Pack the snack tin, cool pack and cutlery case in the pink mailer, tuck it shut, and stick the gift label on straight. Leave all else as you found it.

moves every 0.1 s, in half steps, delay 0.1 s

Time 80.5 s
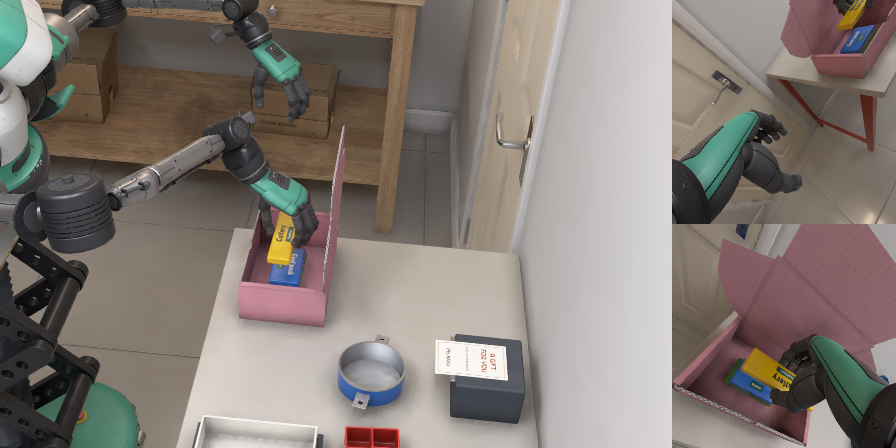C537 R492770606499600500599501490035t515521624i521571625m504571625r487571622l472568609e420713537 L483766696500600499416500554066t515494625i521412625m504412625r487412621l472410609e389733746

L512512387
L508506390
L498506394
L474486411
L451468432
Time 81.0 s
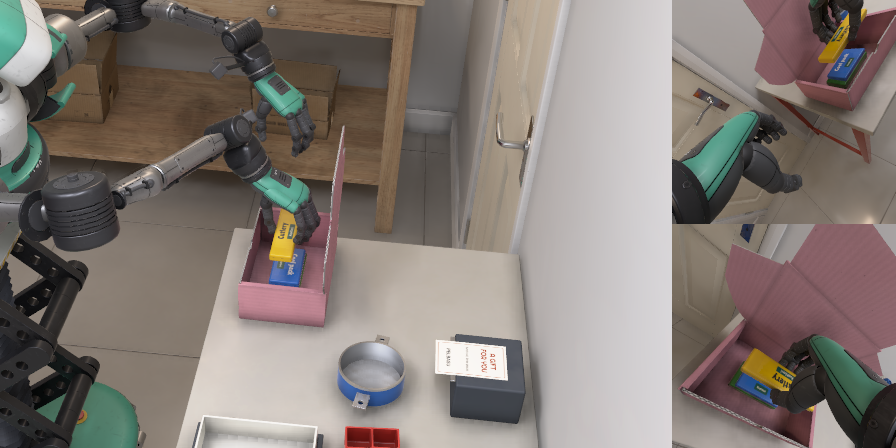C537 R492770607500600500599500490035t515521624i521571625m505571625r487571622l472568609e420713538 L483767669499600500416499554066t515494625i521412625m504412625r487412621l472410609e402731740

L448464458
L459474478
L480486491
L494496496
hold
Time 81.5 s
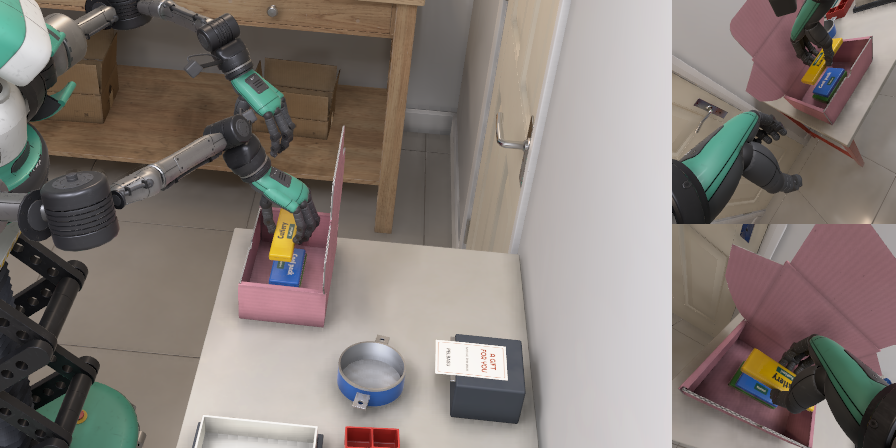C537 R492770607500600500599500490035t515521624i521571625m505571625r487571622l472568609e420713538 L474762663500600500416500554066t515494625i521412625m504412625r487412621l472410609e401730741

hold
hold
hold
R500498500
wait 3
R500508500
R502522502
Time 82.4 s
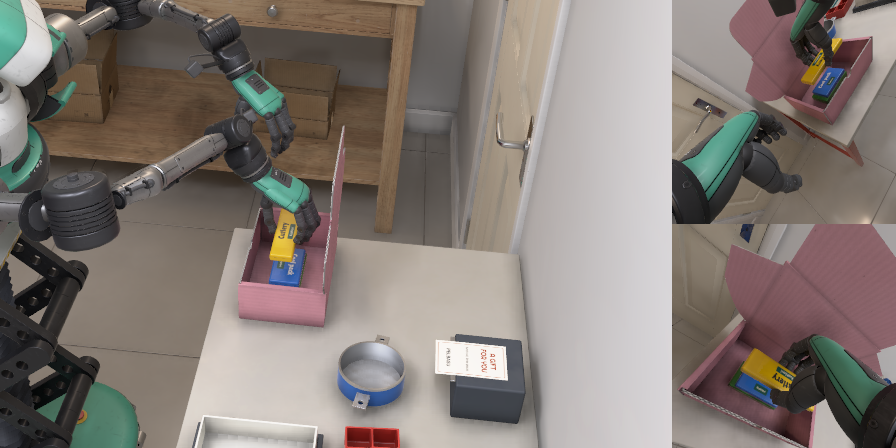C537 R492770607500600500599500490035t515521624i521571625m505571625r487571622l472568609e420714538 L474762662500600500416500554066t515494625i521412625m504412625r487412621l472410609e401730741

R506546504500498500500
R510560506
R508560504
R504548504
R500530500
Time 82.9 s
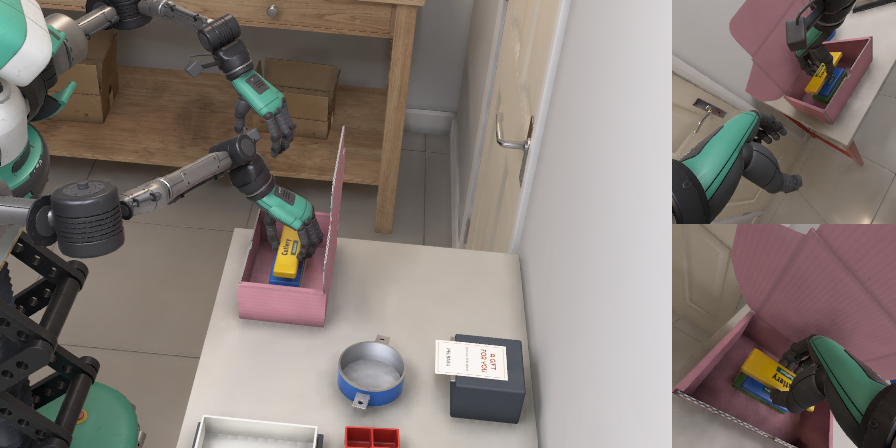C537 R494782607500600500600500491035t515521624i521571625m505571625r487571622l472568609e422719540 L474762662500600500416500554066t515494625i521412625m504412625r487412621l472410609e401730741

R498516500t501513497i500493498m500497499
Rt500504500i500498500m500499500r500499500
R500502500t500499500i500501500m500501500r500501500l500501500
Rt500499500i500501500m500501500r500502500l500502500
Rt500499500i500502500m500502500r500503500l500503500
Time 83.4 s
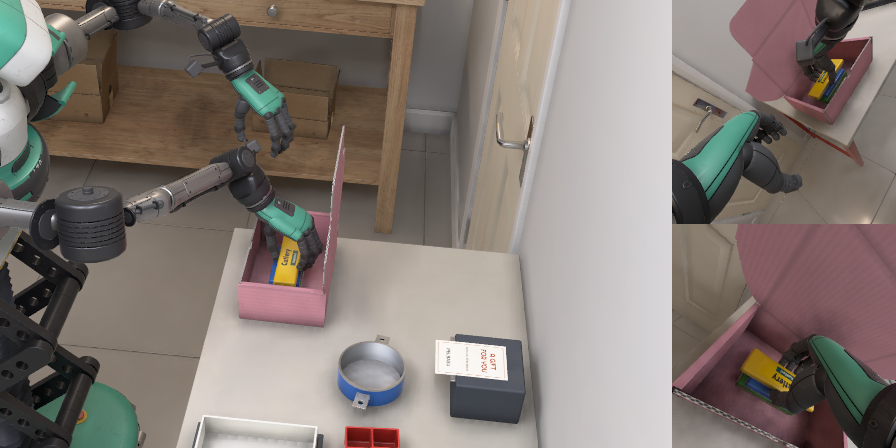C537 R494786607500600500600500491038t515519625i521572625m505572625r487572622l472568609e423721540 L474762662500600500416500554066t515494625i521412625m504412625r487412621l472410609e401730741

Rt500498500i500502500m500503500r500503500l500503500
Rt500495500i500506500m500506500r500506500l500507500
Rt500494500i500507500m500506500r500507500l500513500
Rt500496500
hold
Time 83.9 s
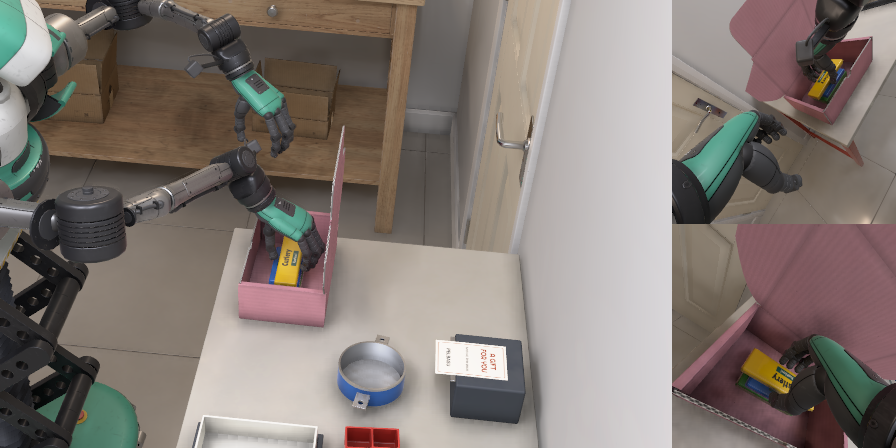C537 R494786607500600500600500491050t515514625i521579625m504579625r487580622l472580610e423721540 L474762662500600500416500554066t515494625i521412625m504412625r487412621l472410609e401730741

hold
hold
R500486500
R500470500
R498444500
R496424496502500500500t500505500i500497500m500498500r500497500l500498500
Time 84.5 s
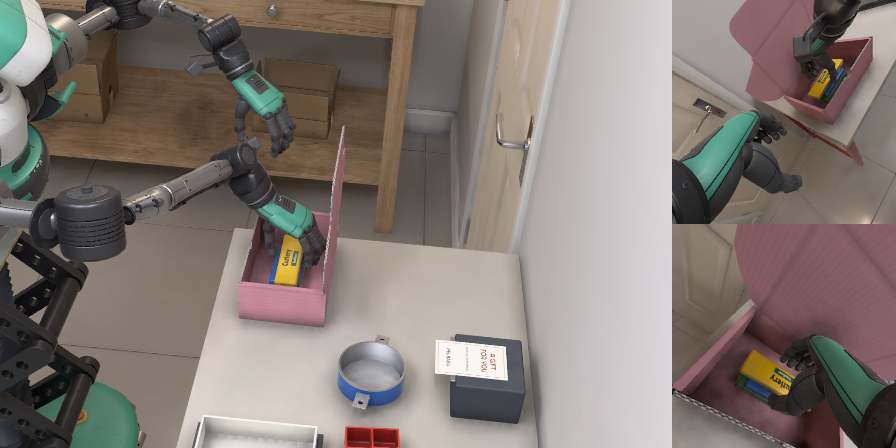C537 R494782607500600500600500491052t515513625i521580625m504580625r487581622l472583609e422718540 L474762662500600500416500554066t515494625i521412625m504412625r487412621l472410609e401730741

R489412484510502502500t500506500i500495500m500496500r500495500l500496500
R481410473518504501500i500495500m500496500r500495500l500496500
R472412461524508503500i500499500m500500501l500496500
R466418453530510503500t501508499i500497500m500499500r500498500
R464420451532510503500t500501500i500499500
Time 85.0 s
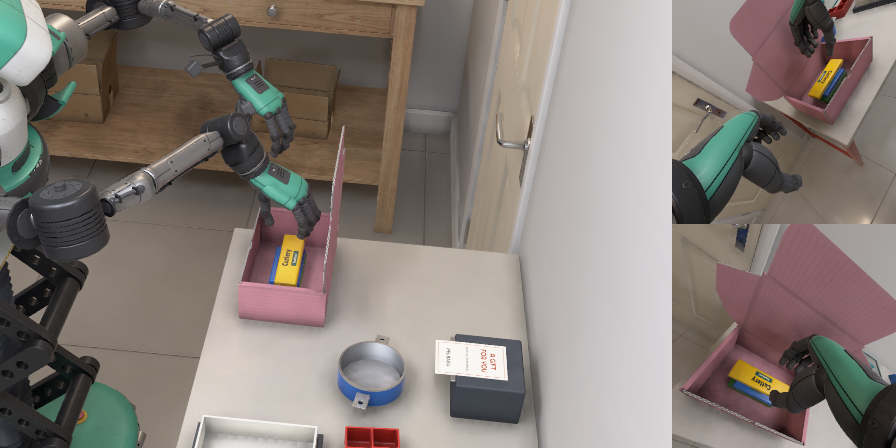C537 R490760602499599514599503487043t515519625i521576625m504577625r487576622l472578609e414713527 L474762662500600500416500554066t515494625i521412625m504412625r487412621l472410609e401730741

R466426453530508503500t501507498i500495499m500497499
R475442465524506503500t500497500i500501500m499499500e458496456
R483464477516504503500i500501500
R492482490
hold
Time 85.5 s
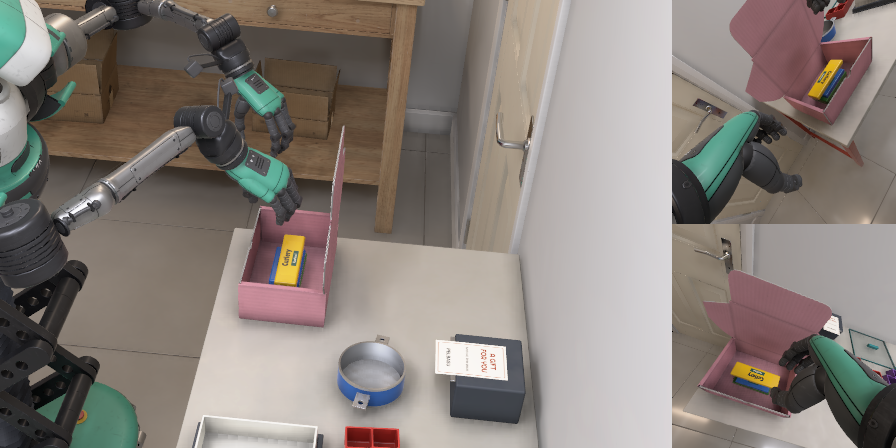C537 R483745593499594535598508482039t515521624i521574625m504575625r487575622l472577609e404712516 L474762662500600500416500554066t515494625i521412625m504412625r487412621l472410609e401730741

hold
hold
hold
hold
R500506500e504514498 L500504500e502512500
R502520500500500502500e514546497 L500520500e506540500
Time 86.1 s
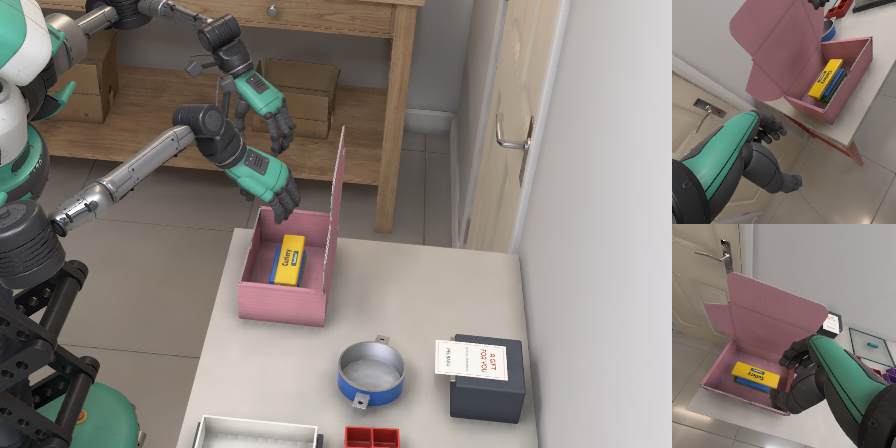C537 R483745593499594535598508482040t515520624i521574625m504575625r487575622l472577609e405713516 L474762662500600500416500554066t515494625i521412625m504412625r487412621l472410609e401730741

R504540500e522576495 L502540500500500502500e512568500
R504556498e524592493 L504556500e516586497
R504556498e522592493 L504556500500500502500e514586497
R502544500e520576495 L500546500e512574500
R498538500e520572497 L498540500e512570500
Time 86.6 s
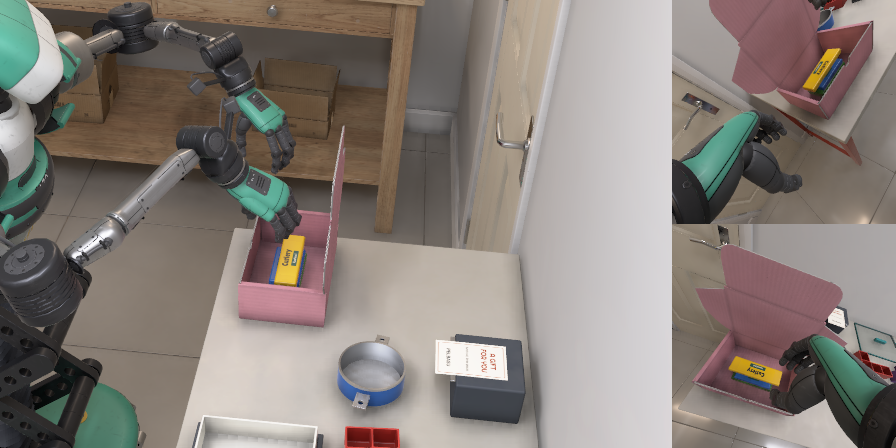C537 R484757593497594535598509482040t515520624i521574625m504575625r487575622l472577609e410734515 L475774662499600500416499554066t515494625i521412625m504412625r487412621l472410609e404750740

R496538500e520576497 L496538500e514574497
R496528500e520572499 L496528498e516574495
R496510500500500498500e518554501 L498510500500500498500e518562493
R496496502e512528502 L498498500e510534496
hold
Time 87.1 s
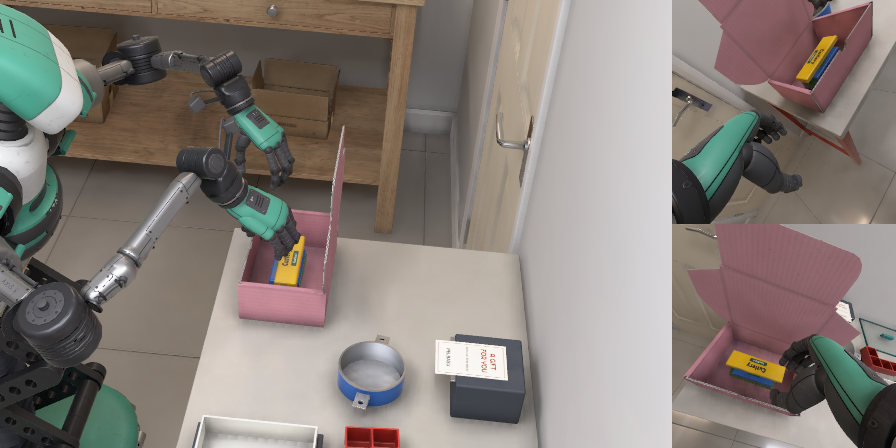C537 R483764593498594535598508482040t515520624i521574625m504575625r487575622l472577609e415749515 L475781662500600500416500554066t515494625i521412625m504412625r487412621l472410609e408766739

hold
hold
L504500500496496502500i500501500m500501500r500501500l500501500
L510498502492492504500t500494500i500507500m500507500r500507500l500506500
L516492501486486509500t500489500i500512500m500512500r500512500l500511500
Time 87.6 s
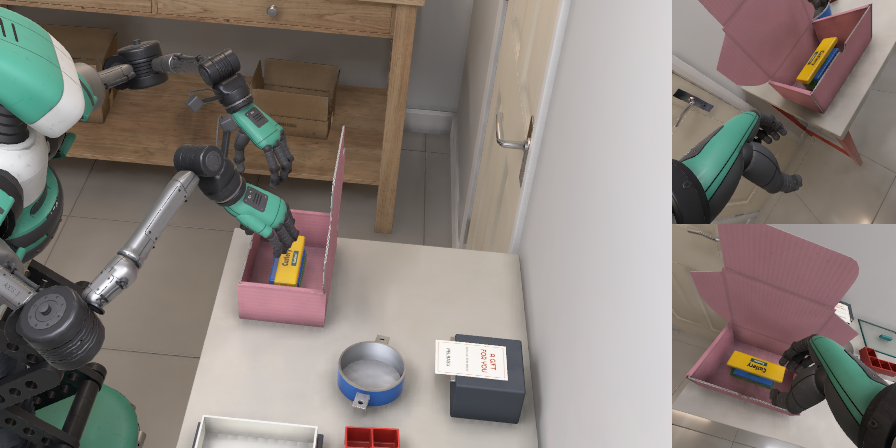C537 R483763593499594535598508482040t515520624i521574625m504575625r487575622l472577609e415749515 L475780662499600498415500553065t515494625i521413625m504413625r487412621l473412609e408765739

L522486501480480511500t500489500i500511500m500511500r500511500
L538472500478476513500t500496500i500505500m500505500r500505500l500503499
L554460498477476515500t500497500i500503500m500502500r500503500l500502500
L568448495477476515500t500501500i500501500l500502500
L572444493476476513500t500495499i500504499m500502500
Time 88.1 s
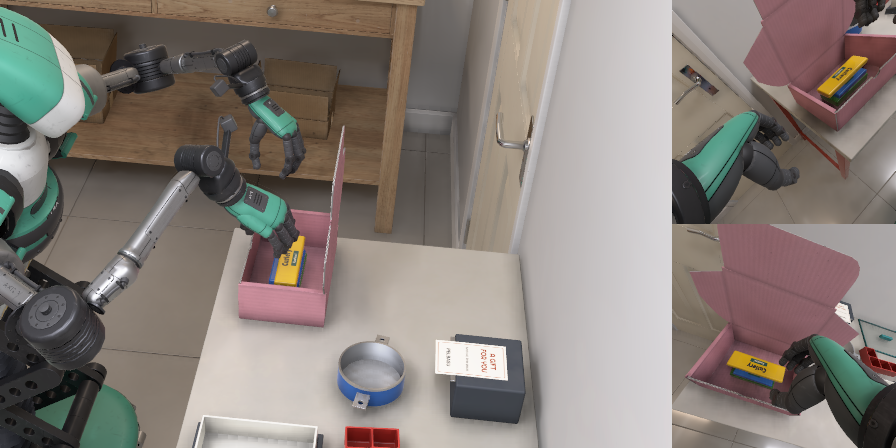C537 R483763593499594535598508482040t515520624i521574625m504575625r487575622l472577609e415749515 L484773662490597479407498536043t515483625i521425625m504425625r487425622l472422609e416766734

L574442493476476513500t500498500i500501500m500501500
L572442495476476513500t500495499i500502500
L572442495478476513500t500500501i500498500
L572444491478474511500t500501500
L567448479476474511500
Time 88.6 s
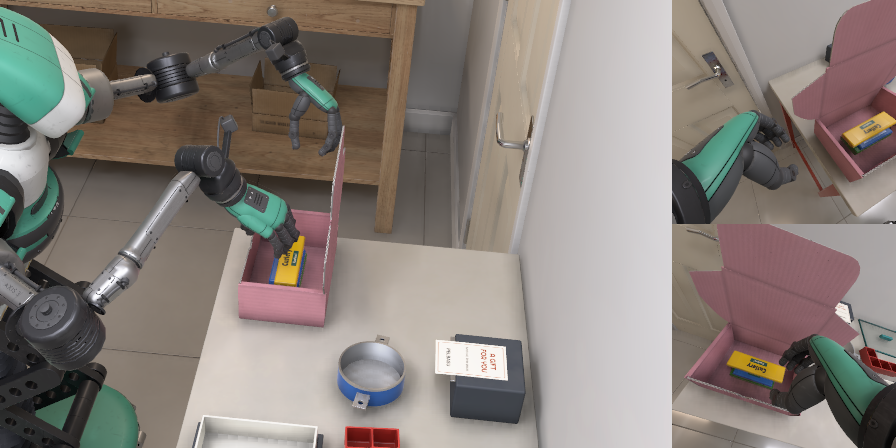C537 R483763593499594535598508482040t515520624i521574625m504575625r487575622l472577609e415749515 L503757659485589457402491517038t515480625i521427625m504426625r487425622l472423609e429762721

L563454465476474513500
L554462448478476513500
L546470436478478511500
L532480443482482509500
L520488461490486504500
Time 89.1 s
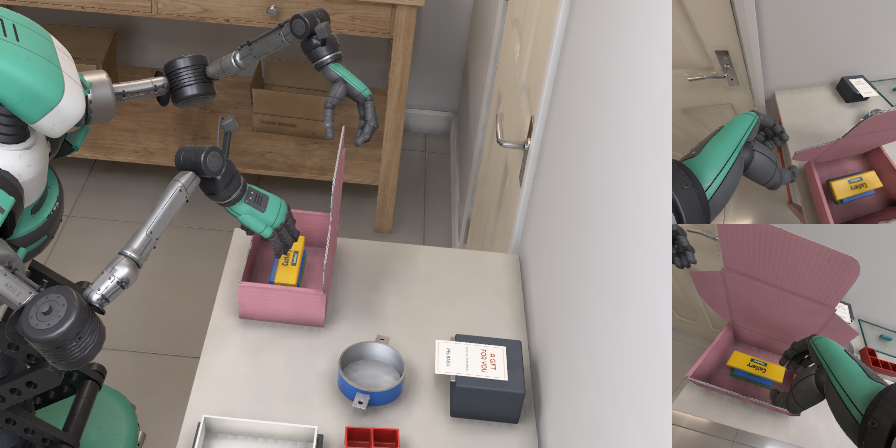C537 R483763593498594535598508482040t515520624i521574625m504575625r487575622l472577609e415749515 L518746647486576437402481499040t515481624i521425625m504426625r487425622l472423609e438756707

L509492482496492502500
L502496494498498500500
hold
hold
hold
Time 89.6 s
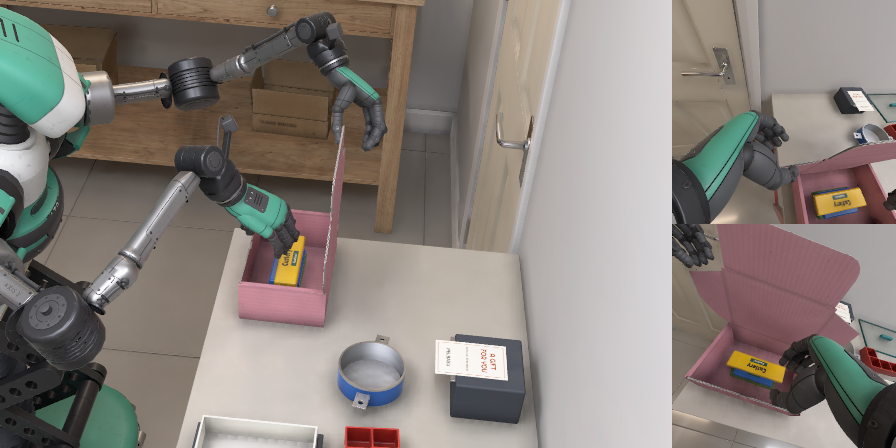C537 R483763593498594535598508482040t515520624i521574625m504575625r487575622l472577609e415749515 L519745643488574434402480495040t515481624i521425625m504426625r487425622l472423609e439756705

R498498504504502502500
R497496514514504505500
R497492528529508513500e500496500
R496486544543512522500e500490502 Le498496506
R496474556557518530500e502490504
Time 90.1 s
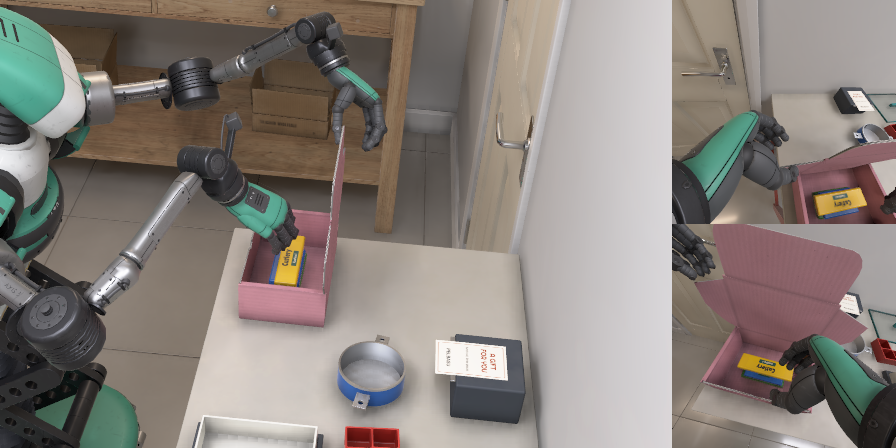C537 R482761599493585552596521480040t515520624i521574625m504575625r487575622l472577609e415748515 L519745643488574434402480495040t515481624i521425625m504426625r487425622l472423609e439756706

R497460564570524539500e502492504
R501442566578530549500e502490504
R508424562586534559500e504490506
R518408553593538566500e504490506
R532392539595542574500e502488504
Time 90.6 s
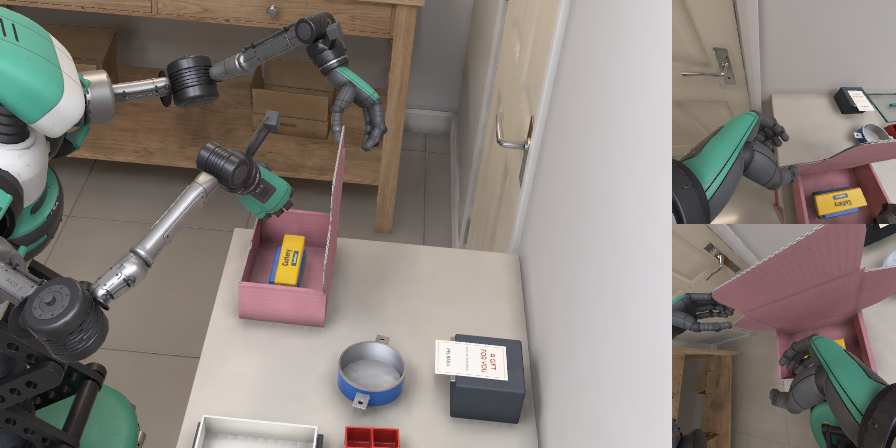C537 R483743617488524596569572490040t515520624i521574625m504575625r487575622l472577609e416746517 L519745643488574434402480495040t515481624i521425625m504426625r487425622l472423609e439755706

R543386520595542582500e504488506
R554384500595540586500e504490506
R563390481591536584500e500486504
R567404467585532581500e500488504
R566418459577526573500e500490504
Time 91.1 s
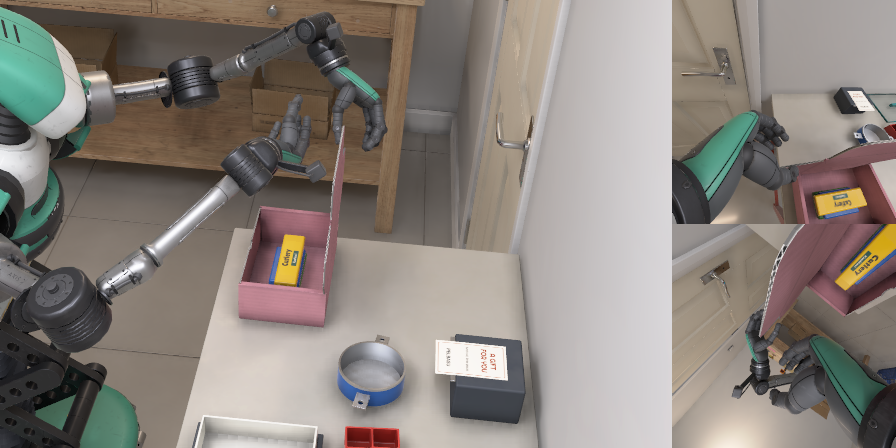C537 R499712616532452582509587548040t515520624i521574625m504575625r487575622l472577609e417742519 L519745643488574434402480495040t515481624i521425625m504426625r487425622l472423609e439755706

R560438456569522565500e500496502
R550454458556516554500e504498504 L500502500
R539468466544512538500e502500502
R525480479527508523500e498498500
R510490490512504512500
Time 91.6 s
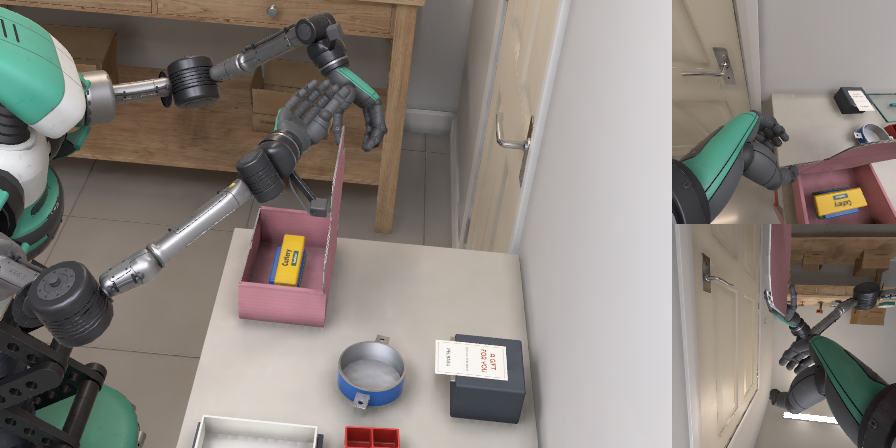C537 R513700606565443550486556582040t515520624i521574625m504575625r487575622l472577609e418741520 L519745643488574434402480495040t515481624i521425625m504426625r487425622l472423609e439755706

hold
hold
R500500500
hold
R500498500502500500500
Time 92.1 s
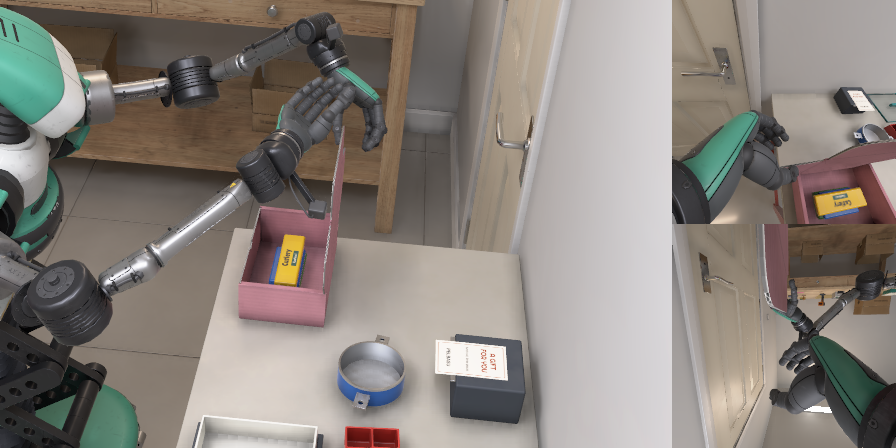C537 R513700605566443549485554583040t515520624i521574625m504575625r487575622l472577609e417740520 L519745643488574434402480495040t515481624i521425625m504426625r487425622l472423609e439755706

R504492498508502504500
R510482494518504509500
R518472489529508519500
R525464483541510526500e506494508
R531460475551512534500e502494506
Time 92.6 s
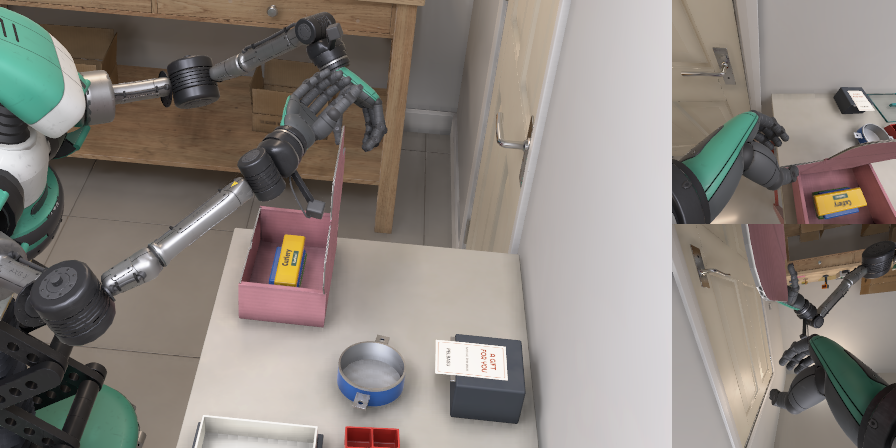C537 R517694603575444534484534592040t515520624i521574625m504575625r487575622l472577609e418740521 L519745643488574434402480495040t515481624i521425625m504426625r487425622l472423609e439755706

R541468468562516544500e504498508
R546478460570518553500
R550500456576518561500
R550520456581518569500e511500514
R546546460581520579500e509498514
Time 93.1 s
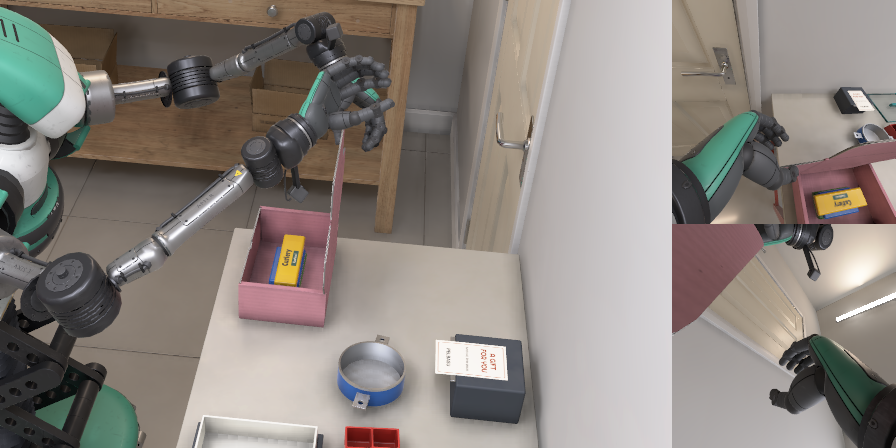C537 R530693591598480495498467594040t515520624i521574625m504575625r487575622l472577609e421740524 L519745643488574434402480495040t515481624i521425625m504426625r487425622l472423609e439755706

R537570469581520585500
R521594481578520591500
R504612490576520595500
R482618493576522599500e506498510
R465616483576524599500e500502500
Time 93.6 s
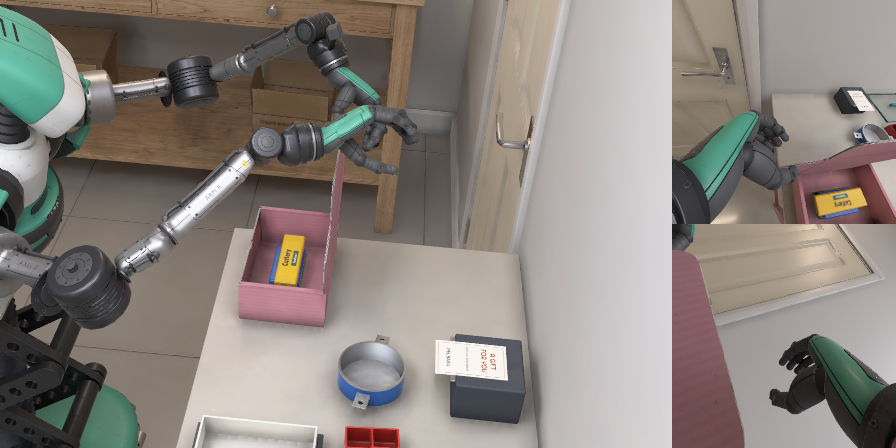C537 R534721586576564494558436551040t515520624i521574625m504575625r487575622l472577609e423740527 L519745643488574434402480495040t515481624i521425625m504426625r487425622l472423609e439755706

R453600466576528595500e496506490
R448582450578532589500e489510480
R447564436577536581500e485514473
R451542430573538571500e481512469
R457530430565536564500e479514471
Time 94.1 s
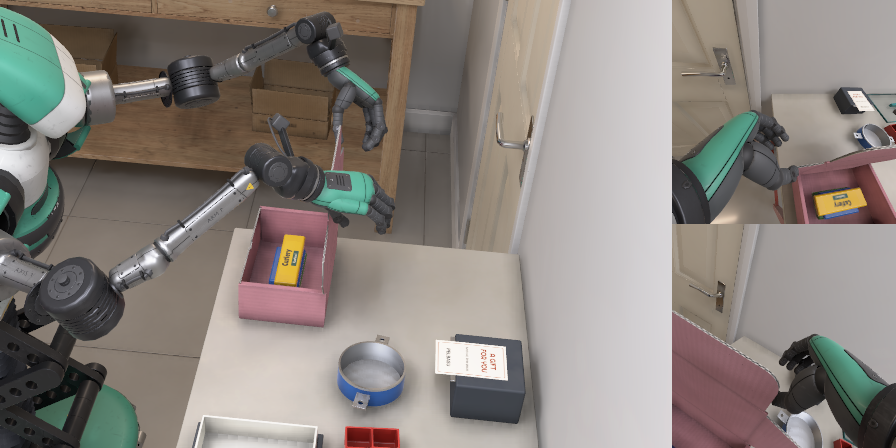C537 R519742575517590540598483495040t515520624i521574625m504575625r487575622l472577609e419743521 L519745643488574434402480495040t515481624i521425625m504426625r487425622l472423609e439755706

R465516437554530552500e483510477
R472508449542524538500e483508479
R479504465529518527500
R489500480515510513500
hold
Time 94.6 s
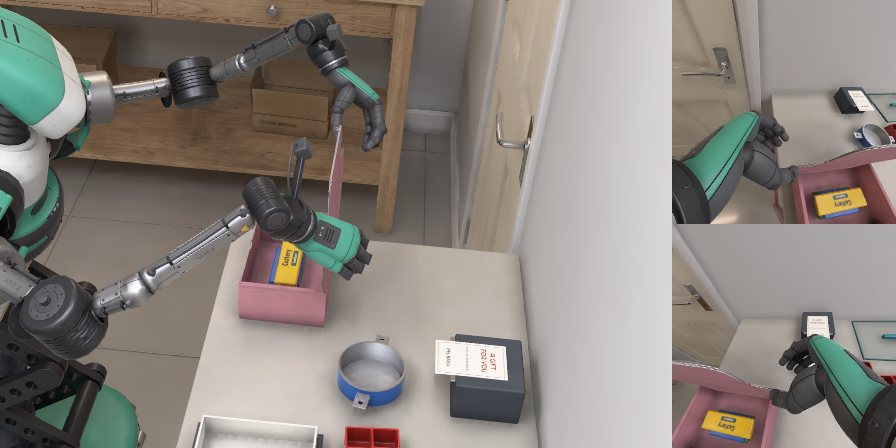C537 R512744564501574567595519477040t515520624i521574625m504575625r487575622l472577609e415745516 L519745643488574434402480495040t515481624i521425625m504426625r487425622l472423609e439755706

hold
hold
R500500500500500500500
R496500502 L494500496
R486506511500500498500 L482502489500502496500
R481514523500500496500 L471510479500502494500
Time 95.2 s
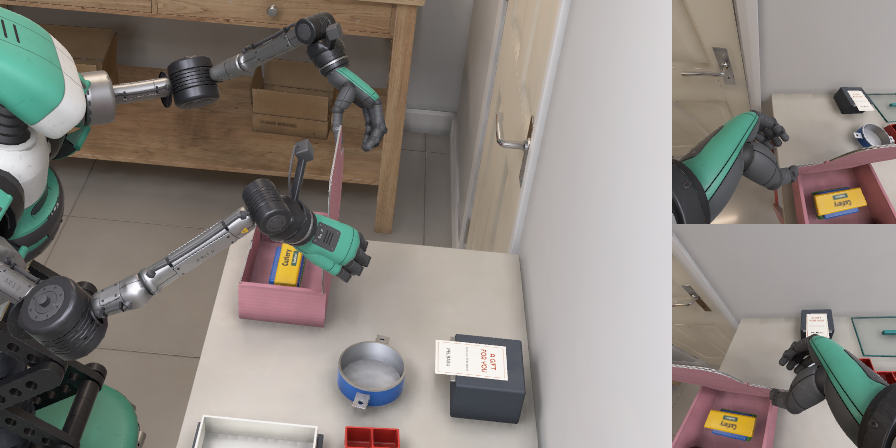C537 R511745565501574567595520477040t515520624i521574625m504575625r487575622l472577609e415745515 L519745643488574434402480496040t515481624i521425625m504426625r487425622l472423609e439756707

R485530533500500496500 L475528467
R496540538 L486540461
R501540536 L495542462
R501528528t500503500i500496500m500497500r500496500l500497500 L497532472t500496500i500503500m500504500r500504500l500504500
R499514514500504500500t500505500i500495500m500495500r500495500l500496500 L495514486500498500500t500495500i500504500m500505500r500505500l500505500
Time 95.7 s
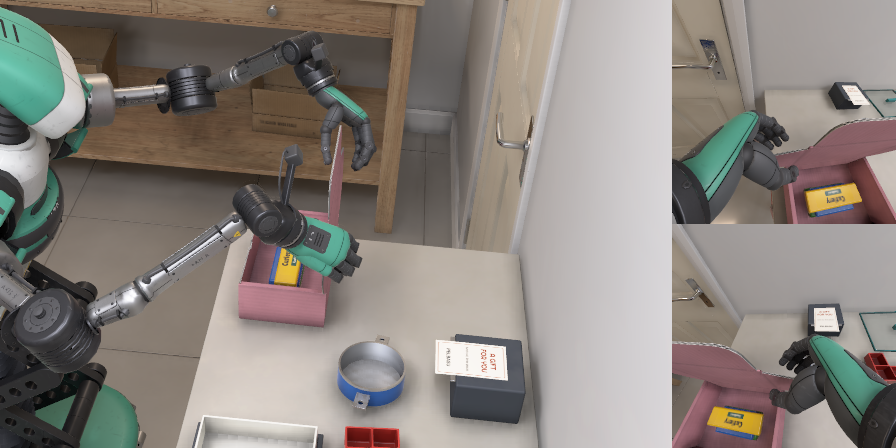C537 R510753573503574567596518476040t515520624i521574625m504575625r487575622l472577609e414750514 L514753634489574434402482496040t515481624i521426625m504426625r487426622l472423609e438763707

R496504504500506500500r500495500l501496500 L496502496500494500500t500495500i500504500r500505500l500505500
R496498500500508500500t500504500i500495500m500495500r500495500l501495500 L496498502500492500500t500496500i500504500m500505500r500505500l500505500
R498498500500508500500t500503500i500496500m500495500r500495500l500495500 L496498502500492500500t500496500i500504500m500505500r500505500l500505500
R498498500500510500500t500503500i500495500m500495500r500495500l500495500 L496500502500490500500t500496500i500504500m500505500r500505500l500505500
R496500500502512500500t500503500i500495500m500495500r500495500l500495500 L496500500500488500500t500496500i500504500m500505500r500505500l500505500
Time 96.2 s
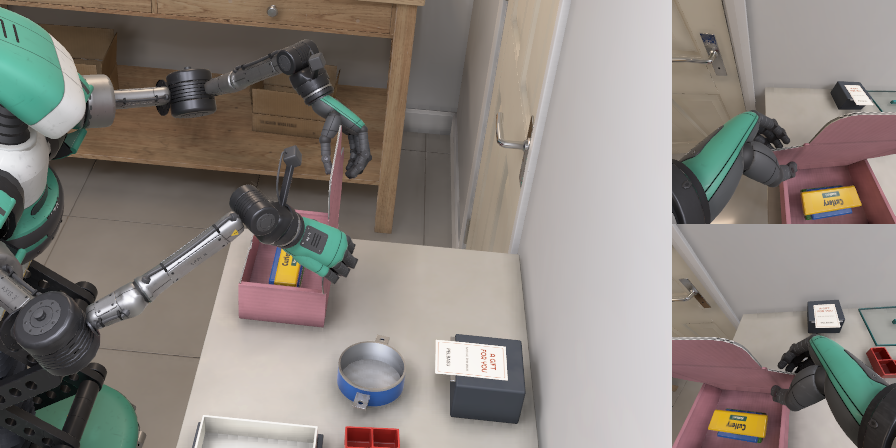C537 R509754574507574567594518471026t515526624i521566625m504567625r487566622l472569609e413750513 L514754633493574433402482491025t515474624i521432625m504434625r487434622l472432609e437763708

R494500500502514500500t500504500i500495500m500495500r500495500l500495500 L494498500500486500500t500496500i500504500m500505500r500505500l500505500
R494500498500514500500t500504500i500495500m500495500r500494500l500494500 L496498500500486500500t500496500i500504500m500505500r500505500l500505500
R496498500500512500500t500504500i500495500m500495500r500494500l500499500 L496498500500488500500t500496500i500504500m500505500r500505500l501500500
R496498500500508500500t500504500i500495500m500495500r500494500l500501500 L496500500500492500500t500495500i500504500m500505500r500505500
R496498502500506500500t500502500i500495500m500495500r500499500 L496500500500494500500t500501500i500504500m500505500r500505500
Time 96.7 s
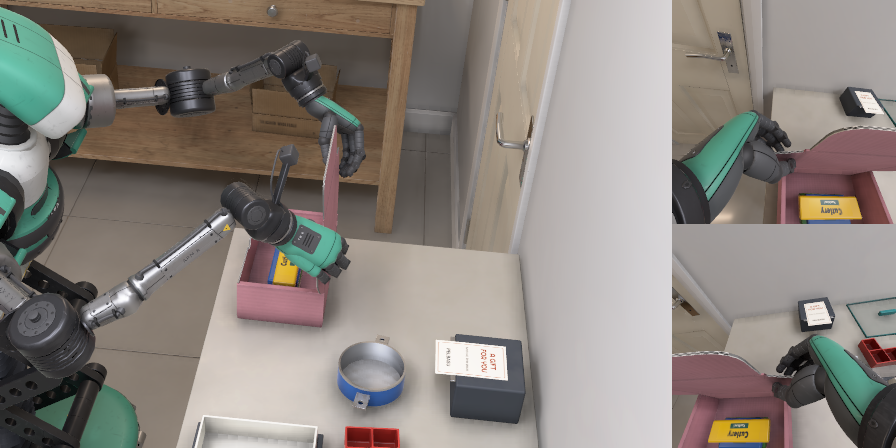C537 R509754574514573566590518460013t515531624i521558625m504559625r487558622l472564610e412750512 L513754633500574433404482480013t515469625i521438625m504442625r487442622l472436609e437764710

R496498500500508500500t500499500i500495500m500495500 L498500502500492500500t500501500i500504500m500505500r501500500
R494500502500516500500i500495500m500495500e494490496 L496500500500486500500i500504500m500505500
R492500502500522500500t500503499i500498499m500500499r500497499l500499500 L492500498500478500500i500504500r500499499
R490498502500530500500t501517495i500494497m501498498l500498500 L488498498498470500500i500504500
R488500504500534500500t503526491i499490495m501496497r501495498 L486498499498466500500i500505500m500500499
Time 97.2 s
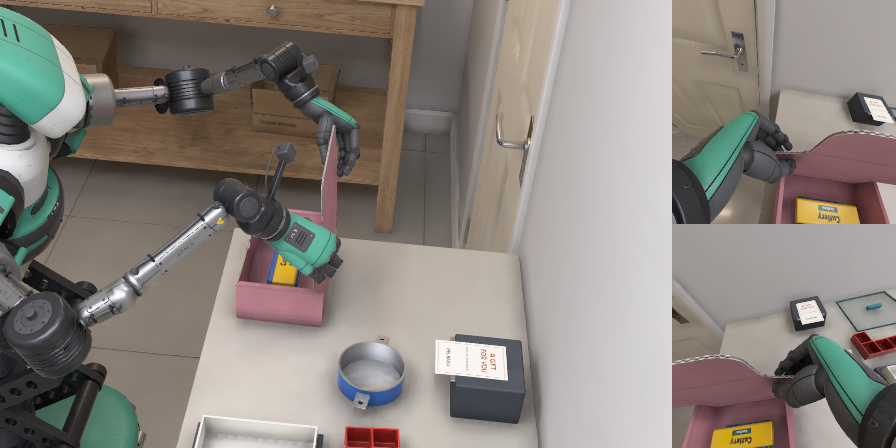C537 R508754574523573564584518449007t515531624i521552625m504553625r487558622l472565610e410748511 L512755633510574433407482467009t515470625i521445625m504448626r487441622l473435609e436764710

R490500504500536500500t504532486i499487494m501493497r501494498l500497499 L488498496500464500500t500495499i500503500m500502499
R490500504502538500500t504531485i499488494m500491496r501492497l501496499 L490500496500462500500t502481495i500506497m501505498r501502499e506488492
R490500504502538500500i499487493 L490500494500462500500t504469488i499512494m501509496r501504499
R490498506502538500500t504531485i498486493m501490495 L490500494500464500500t505464483i499514492m501511494r501505498l500503500
R492498508500538500500l500499500 L490500494500464502500t505467484i499510494m501513493r500506498
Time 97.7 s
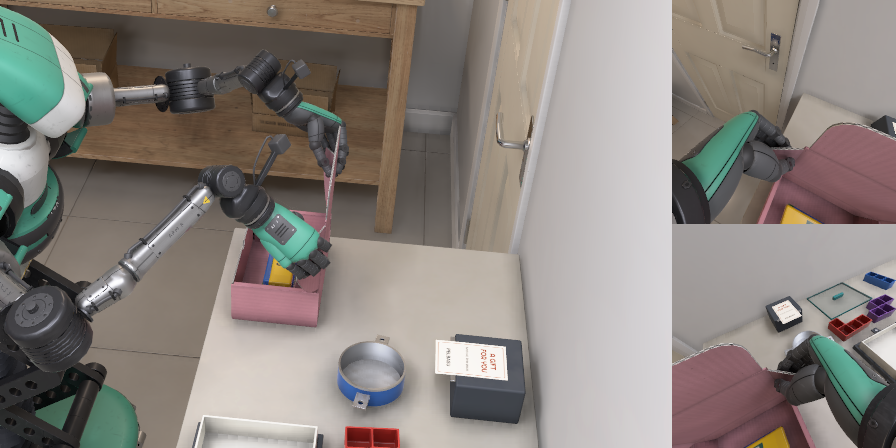C537 R506754575543573553563518425000t515537623i521548623m503553624r487557622l473561609e412746513 L510754633531573439423482439000t514465624i520453623m504448626r488441622l473435609e438762708

R494498508502538500500e521482523 L490500494498462502500i500511494m502514492
R494500508502538502500i498485492 L492500494498462500500i502512494m502514493l499502500
R492500510502536502500 L492500492500462500500i501512494
R494498510502536500500 L494500492500462502500l500502500
R494500510502536500500 L494500492498464502500e512484461
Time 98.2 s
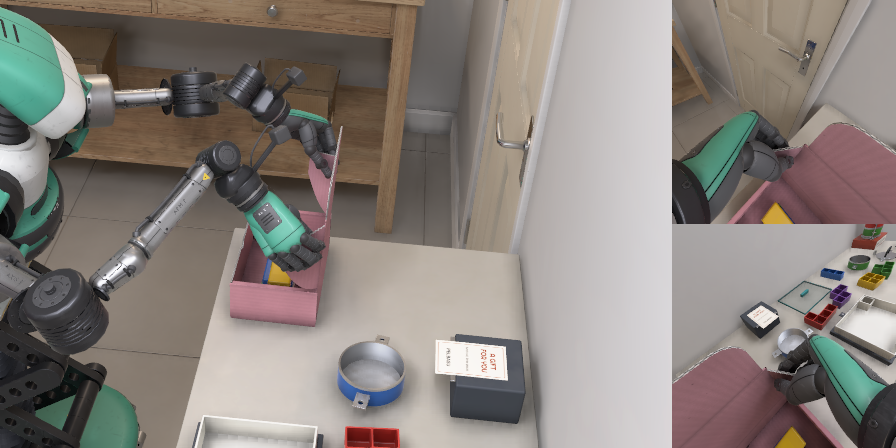C537 R504754576558573537535519408000t515538623i519549624m506552624r487556622l473560609e418742520 L509754632549573452447482417000t514464624i520453622m504449625r487444621l472438609e441760699

R496500510502530500500 L496500492498470500500l500502500
R498500508500520502500 L496500494500480500500
R500500504500502502500 L500500496500500500500
R502500500500484500500 L502500500498518502500t504469485m500514492l500502499
R504500496502470500500 L504500504498530502500
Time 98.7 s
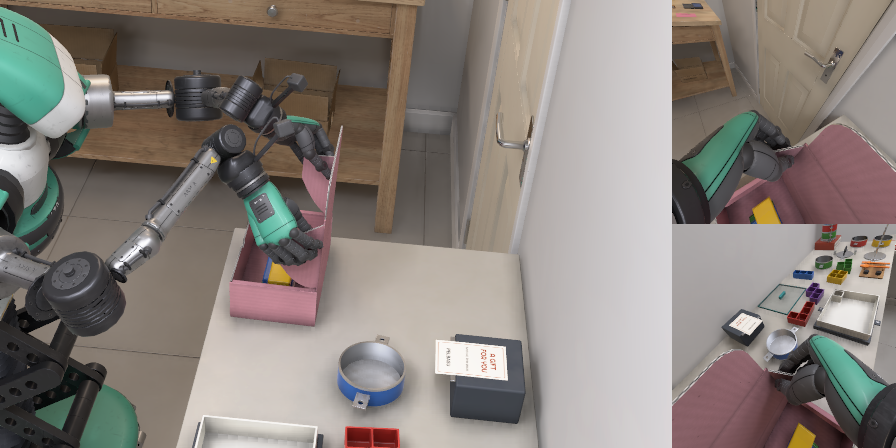C537 R504754577563573527520518404000t514538623i519549624m506552624r487556621l473560609e420741523 L509755632556573460460482410000t515464623i521453623m505449625r488445620l473440609e442758696

R506500494502464500500 L506498504500536500500
R506500494500462500500 L508498506500538500500
R506500494500462502500e475506471 L508498506500536500500
R506500494500468502500 L506498506500530500500e487504531
R504500496500476500500t503521491i501489494m499494497r501498499 L504498504500524500500t502479491i499508496m498510495r500501500
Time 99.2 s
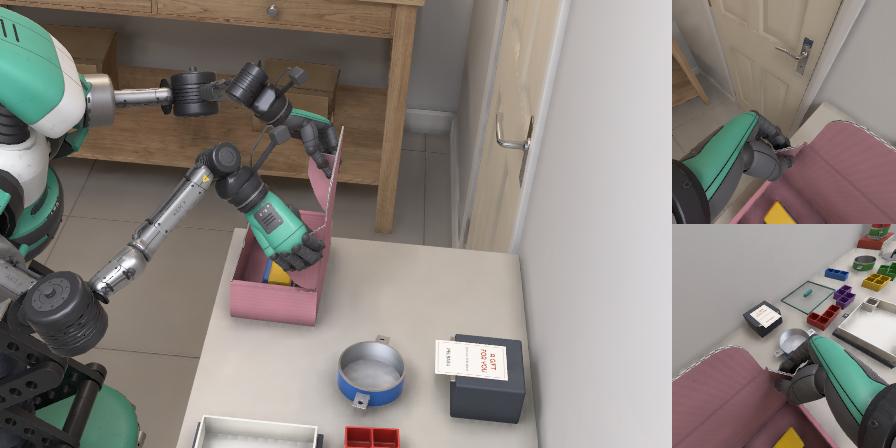C537 R505754576551573546549519415000t514538623i519549624m506552624r487555621l473560609e414744515 L510755632541573446435482427000t516464624i521453623m507450625r488445620l473442608e439761705

R502500496500482500500t501505498i500497499m500499499r500499500 L502498504500520500500t500495498i500502499m499502499r500501500
R502500496500482500500t500499500i499501500m500501500r500501500l500501500 L502500504498518500500t500501500i500499500m501499500r500499500l500499500
R504500496500480500500t499499500i498502500m501502500r500502500l500502500 L504500502498520500500t500501500i500498500m502499500r500498500l500498500
R504500496500476500500t500499500i499502500m501502500r500502500l500503500 L506498502500524500500t500501500i500498500m501498500r500497500l500497500
R504500496500474500500t500499499i499503500m500503500r500503500l500503500 L506498502500526500500t500501500i500497500m501498500r500497500l500497500
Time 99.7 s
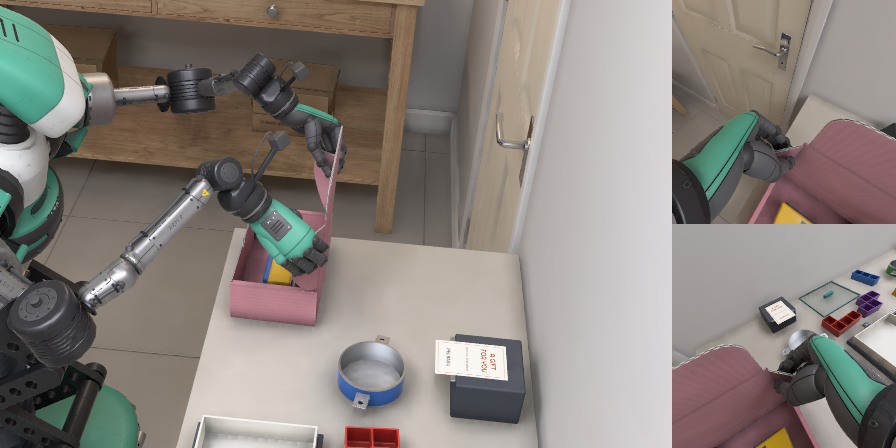C537 R506754575542573554564518426003t514535624i520550624m506554624r487557622l473562609e412746512 L510755633529573439422481441002t515466624i522451623m507448626r487444620l473441608e437762709

R504500496500472500500t500494500i499510501m500508501r500507500l500507500 L506500504500528500500t500506500i500492501m501492499r500493500l500493500
R506498498500474500500t500487500i501516501m499514501r500509500l500511500 L504500504500526500500t500511500i500484502m499485500r500490501l500489501
R504498498500476500500t500485501i501517501m499516501r500514500l500513500 L504500504500524498500t500514500i500480502m499481500r500485501l500487501
R504498498500480500500t501491501i502514501m499512501 L504498502500520498500t500509500i500485501m498486500l500489500
R502496494500484500500t500501501i501504501m499502501r500503500l499500500 L502496504500516500500t500498500i500497500m498499500r500499500l499500500
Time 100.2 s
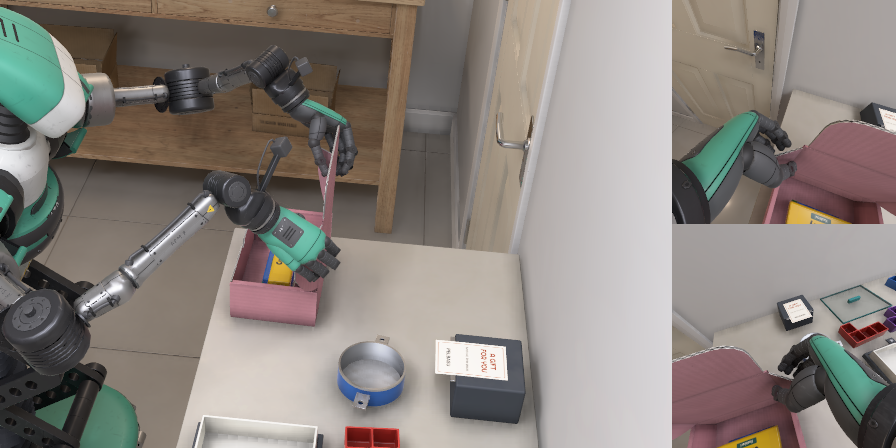C537 R507754575528573562580518443033t514521624i520568625m505570625r487570622l473576609e410748511 L511755633515574434410482460033t515479624i522432625m507430625r487430621l473426609e436763711

R498488490t500498500i501505500m499504500r500504500l499502500 L500488510t500501500i499497500m498498500r500498500l500498500
R493480482500496500500t500494500i500507500m499507500r500507500l500505500 L497480518500504500500t500506500i499492500m499493500r500493500l500494500
R489466472 L495466530
R487460467500498500500i500504500l500503500 L495460536500502500500
R489464470500498500500 L495464530500502500500r500498500e495478514
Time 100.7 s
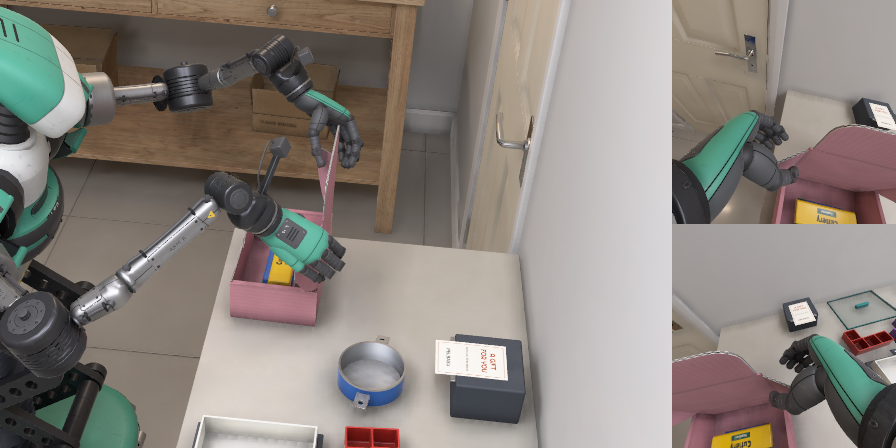C537 R505749570524573563583518448048t515515624i521578625m504579626r487579622l473581609e408747509 L511749638511573433408482466047t515484624i521422625m504421625r487421621l473419609e435761713

R491476480 L495476520
R496488490 L498488512
L500496504
hold
hold
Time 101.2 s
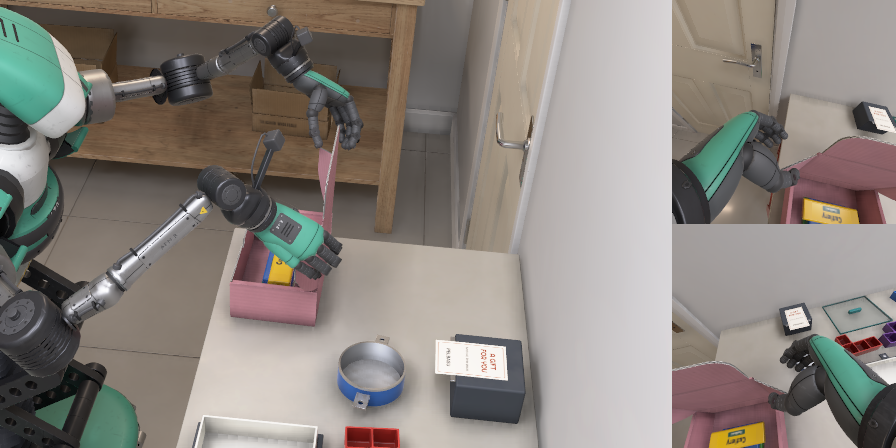C537 R504745566523573564584518448050t515515624i521579625m504579626r487580622l473582609e407746509 L510745642510574433407482467049t515485624i521421625m504421625r487420621l473419609e434759714

hold
R498500502498498496500 L498498496504500496500t500501500i500499500m500499500r500499500l500499500
R494498502496494488500t500494500i500506500m500506500r500506500l500504500e488498490 L498496492508500490500t500507500i500493500m500493500r500493500l500493500
R490498500491490480500t500490500i500510500m500510500r500510500l500510499 L498492488513500479500t500512500i500488500m500488500r500488500l500489499
R486496497489488474500 L497488484517500473500t500516500i500485500m500484500r500485500l500487497
R482496499489486470500 L497486482521500469500t500517500i500484500m500483500r500485500l500488495
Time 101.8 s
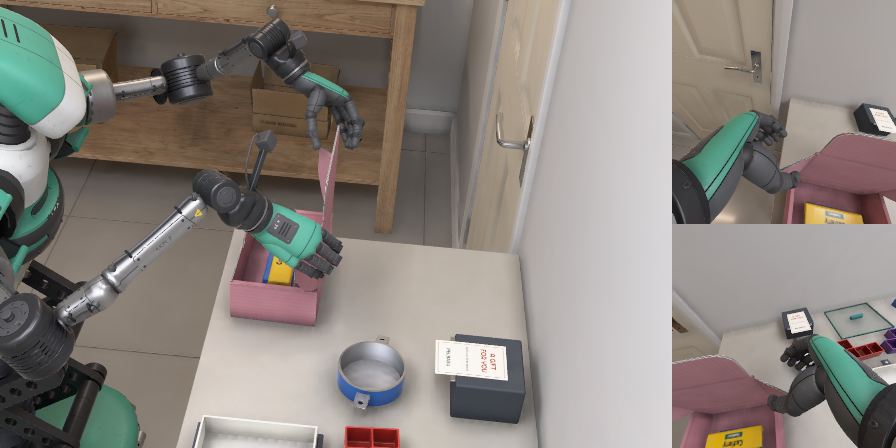C537 R503745567528574562587507452064t515508625i521587625m504587626r487587622l472590609e403747506 L510745640517577438406494466067t515494624i521411625m504411625r487411622l473409608e435759714

R478498503487484468500 L497488480521500469500t500516499i500488500m500485500r500488500l499489494
R472498507487484468500l500499501 L497490480521500469500r500492500
R464496511487484468500 L499490478521500469500i500496499r500494500
R445492524487484468500l500499500 L499488476523500469500
R429494535487484468500l500501500 L497488474523500469500
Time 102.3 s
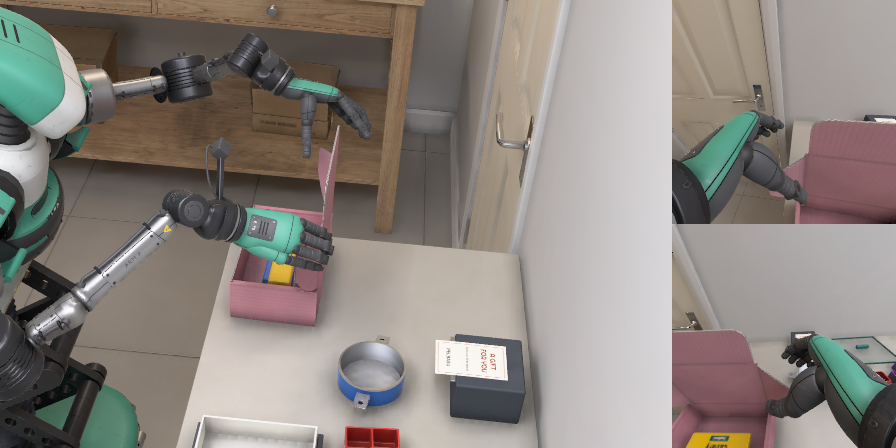C537 R496744568540571557591477465070t515505624i521589625m504589626r487589622l473590609e392751499 L511742636539579453409526467096t515512623i521395625m504394625r487394622l472399604e435758713

R429502537489484468500 L497490472521500469500
R441514532489484468500 L497490470521500469500
R457530526487484468500 L499488466521500469500
R471542521487484468500 L499488462521500469500e507492486
R481554517487484470500 L498488458521502469500
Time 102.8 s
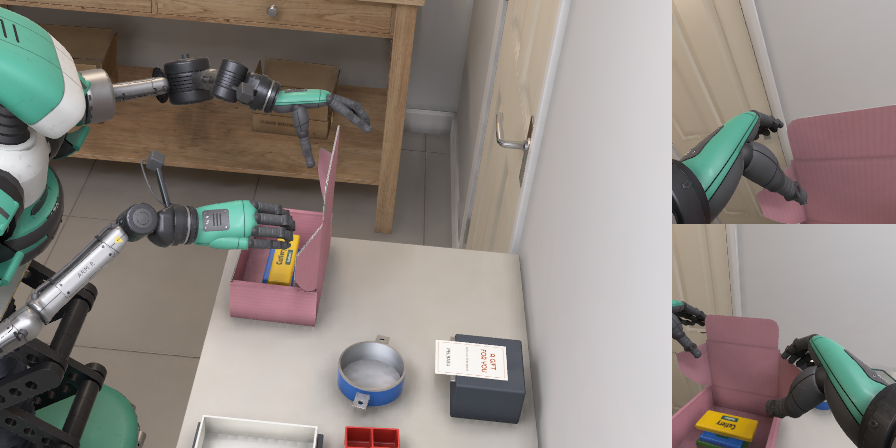C537 R482747576553565555583448482070t515504624i521589625m504589626r487589622l473592608e378754495 L511739628561573468421556475096t515513623i521394624m504394625r487393622l472399604e437757710

R487558515489484470500 L498486458521500469500
R490562512489484468500 L500490456521500469500
R492560510489484470500 L500492454521500469500
R494548508489488476500 L500494452523500469500
R496530506493492484500 L500494450523500467500
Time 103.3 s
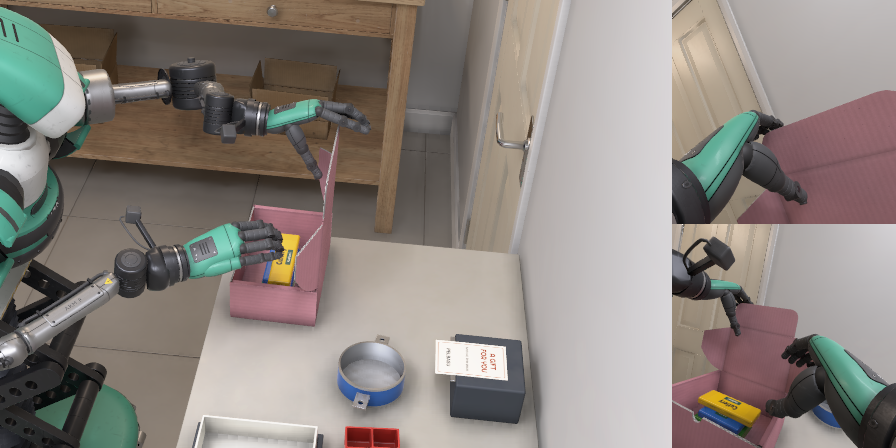C537 R479762579561556557568427499070t515504624i521589625m504589626r487590622l473592608e372758494 L512735617579558481440579489096t515513623i521394624m504394625r487393622l472399604e440756702

R498514504 L500498450521500469500e511494470
L500500454519500471500
R500498500500500498500 L499500464515502477500
L499502476509502484500
L500502488506500492500t501499500
